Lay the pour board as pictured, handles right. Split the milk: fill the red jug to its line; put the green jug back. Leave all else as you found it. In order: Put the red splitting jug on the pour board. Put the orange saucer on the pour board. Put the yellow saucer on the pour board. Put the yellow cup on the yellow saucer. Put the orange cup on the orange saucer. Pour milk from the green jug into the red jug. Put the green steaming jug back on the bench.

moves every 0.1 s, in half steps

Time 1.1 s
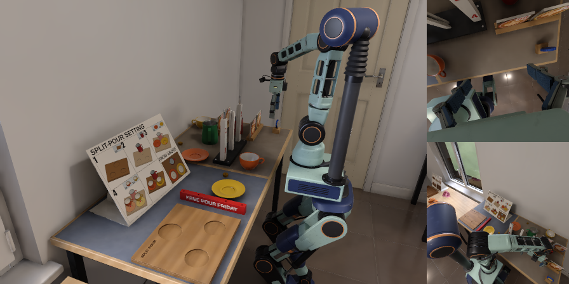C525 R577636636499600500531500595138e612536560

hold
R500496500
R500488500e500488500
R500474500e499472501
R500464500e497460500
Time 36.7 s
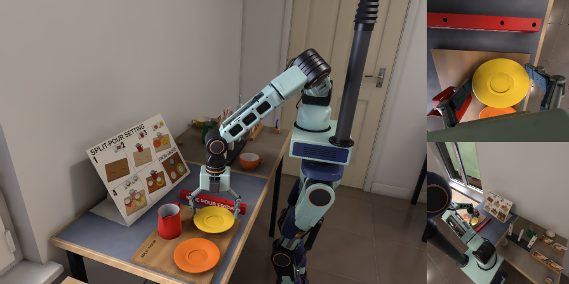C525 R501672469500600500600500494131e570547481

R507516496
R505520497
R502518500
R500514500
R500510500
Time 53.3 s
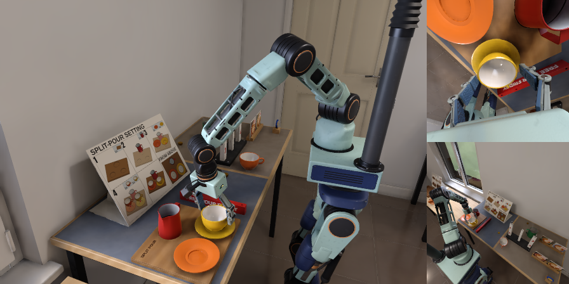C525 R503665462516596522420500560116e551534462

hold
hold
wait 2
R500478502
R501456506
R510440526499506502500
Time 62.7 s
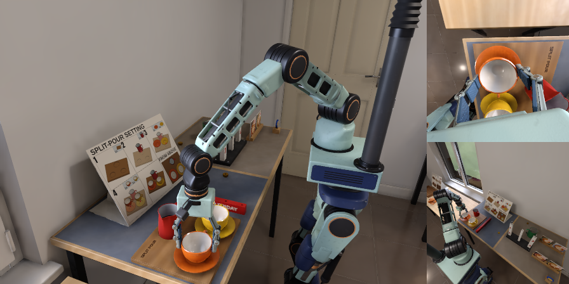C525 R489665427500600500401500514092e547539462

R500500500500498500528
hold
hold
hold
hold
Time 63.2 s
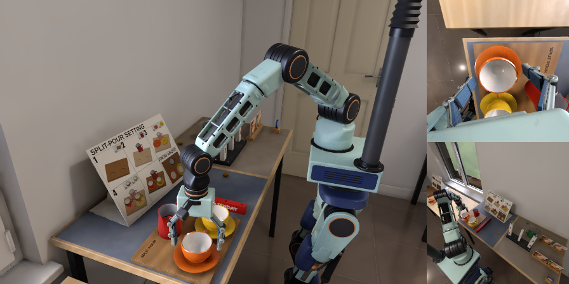C525 R489665427500600500401500513120e547539462

hold
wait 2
R500484500
R500466500
R500450500
R500444500
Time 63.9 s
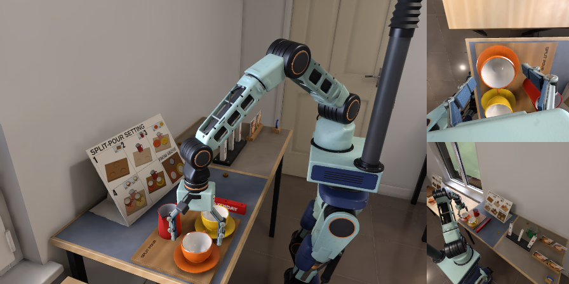C525 R489659427500600500401500513120e549536463

R500450500500502500500
R500464500
R502484500500500500500
hold
R500500500
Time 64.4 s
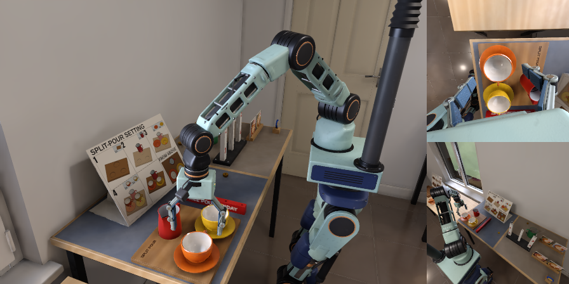C525 R489651426500600500401500513120e551531465

hold
B500501500
B503505500
B510513500
B517521500
B521526500
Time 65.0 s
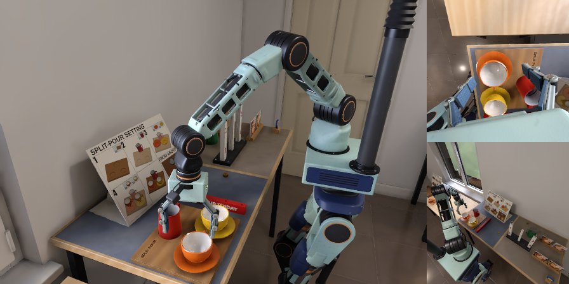C525 R482651422500600500401500513120e546531461

B523529500
B523529500
B521526500
B516519500
B509511500
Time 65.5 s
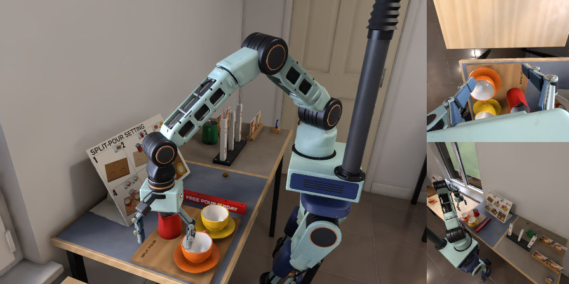C525 R468651413500600500401500513120e531531452

hold
hold
hold
hold
hold
hold
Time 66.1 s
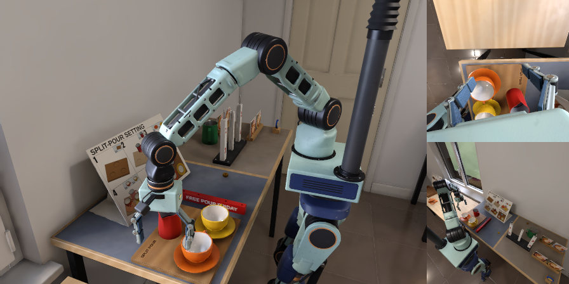C525 R467651413500600500401500513120e530531451

R499494523
R499488549
R498478581502498500500
R500470605
R499468617502498500500
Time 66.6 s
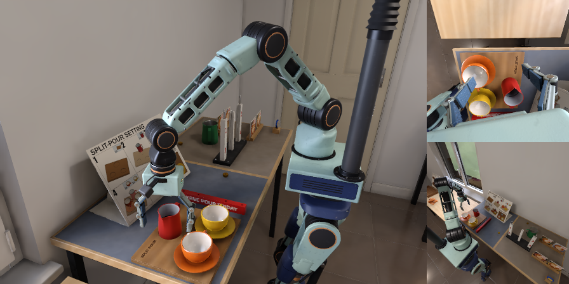C525 R467647425500600501401499512120e531524460

R500468621503498497500
R500468621
R500466623504498499500e516466552
R501466625504498499500e517470547
R500466623
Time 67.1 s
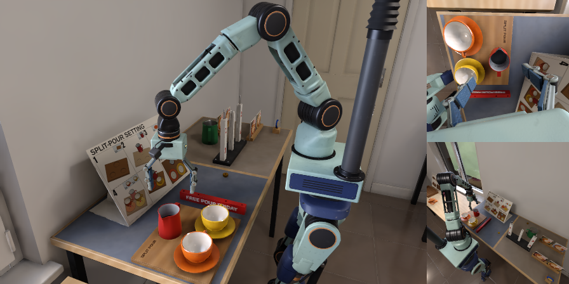C525 R467638459499600502400499510120e536513476

R502468623503500497500
R505468624506498499500
R507466624
R509466623504498499500
R511466623
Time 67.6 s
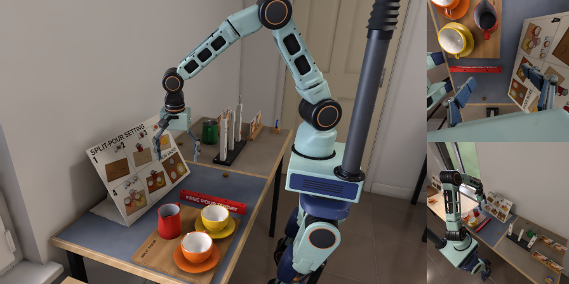C525 R468629492500600505400499508120e541507490

R512468620503500497500
R512466622504500499500
R512466622504498499500e511494530
R515466624504498499500
R512466620504498499500
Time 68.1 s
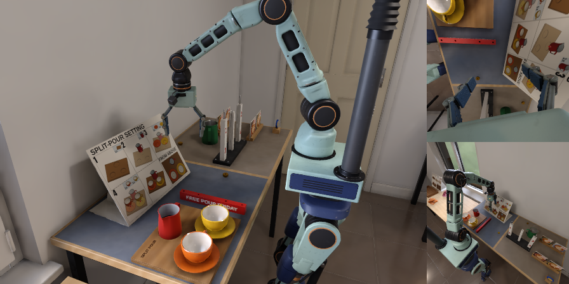C525 R471620526500600507400500507120e544505500

R513468624504498499500
R513470626504498499500
R515474624
R516480621504498499500
R517490625
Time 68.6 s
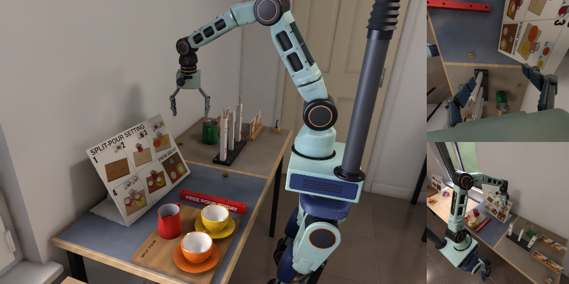C525 R475611563501600509400500504120e543507512

R519500623504498499500
R521514623e477528549
R525528622504498501500e476534553
R526540619
R526548617504498501500
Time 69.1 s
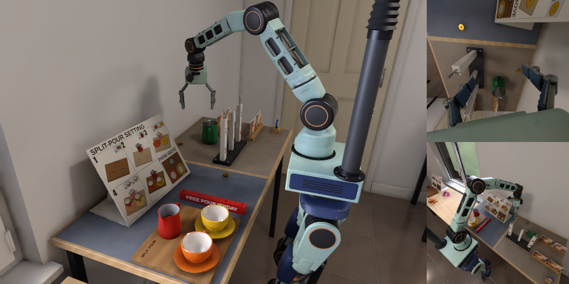C525 R481616596501599511400500503120e537516527

R524554611504498501500
R526558609504498501500
R526562609
R526564609504498501500
R524562603
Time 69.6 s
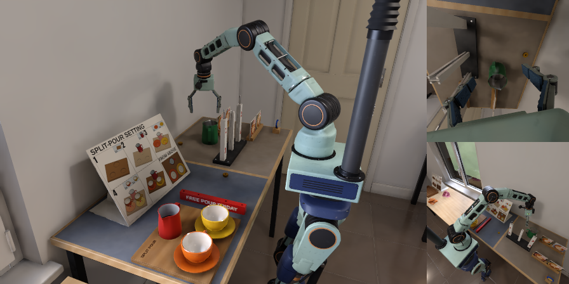C525 R488632626500599513400500501120e534532548

R522556593504498501500
R517542570
R509528545504500501500
R501512520
R499504506
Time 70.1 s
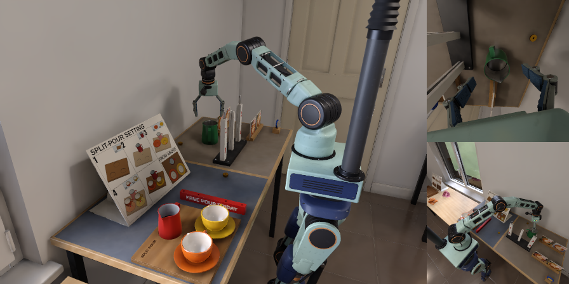C525 R492642643500599515400500500120e535546559

hold
hold
R505514505
R508532508
R509548510e492526508
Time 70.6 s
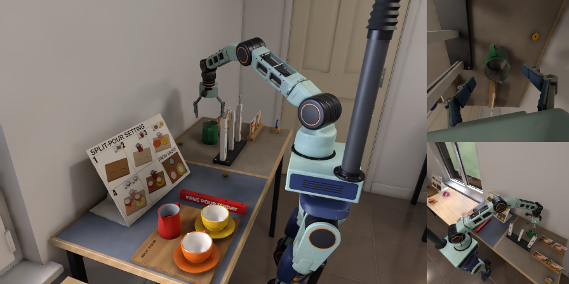C525 R493646644500599516400500501120e535547560

R506556509
R502558508
R500560508
R500558508
R500556508
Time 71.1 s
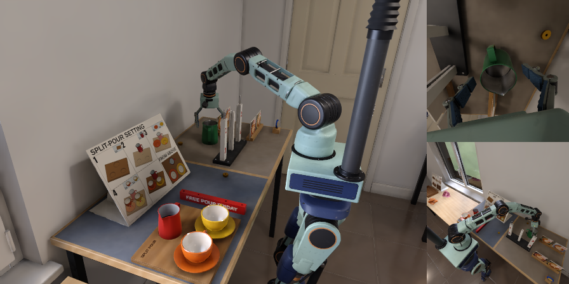C525 R494661646500599515400500501120e533557564

R499546506
R499534504
R500518502
R500506502
hold
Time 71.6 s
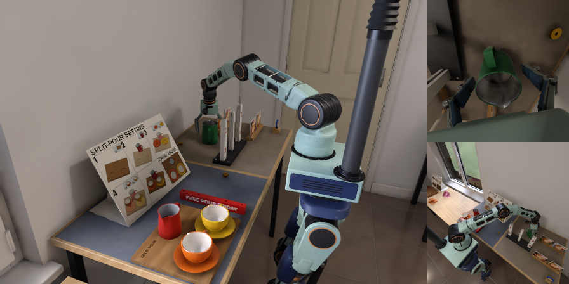C525 R494669647500599516400500501120e533563565

R500500500500498500460
R500500500500498500460
R500500500500500500460
R500500500500500500460
R500500500500500500468
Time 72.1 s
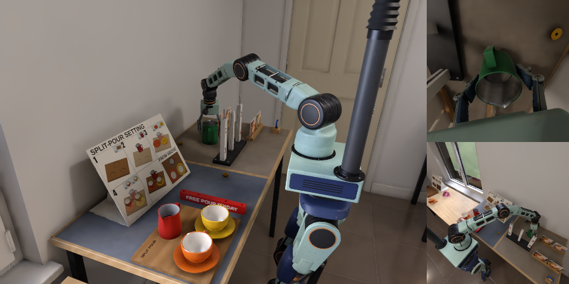C525 R494669647500599516400500500088e533563566

R500500500
hold
hold
hold
hold
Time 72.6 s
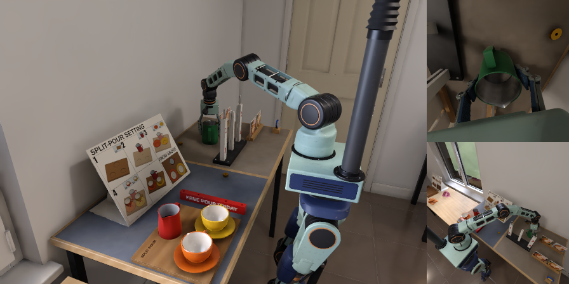C525 R494669647500599516400500500087e533563566

R500484498
R499466494
R494444483500504500500
R490432467500506500500
R486430450500508500500
